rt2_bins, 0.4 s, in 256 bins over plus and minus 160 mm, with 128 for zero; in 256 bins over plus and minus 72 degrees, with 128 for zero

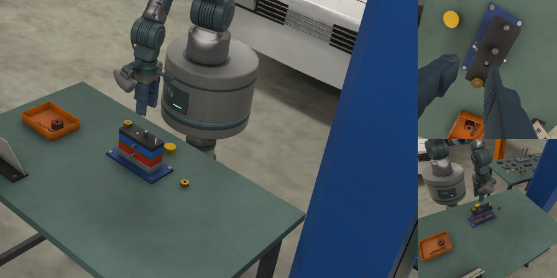R 455 217 192, 0 -1 -100, 93 37 0, 38. Base. Camera 1369 1477 1170, -57 -60 -56, -77 62 12

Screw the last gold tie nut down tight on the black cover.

0 113 165 129 128 128 212 147 128 128 128
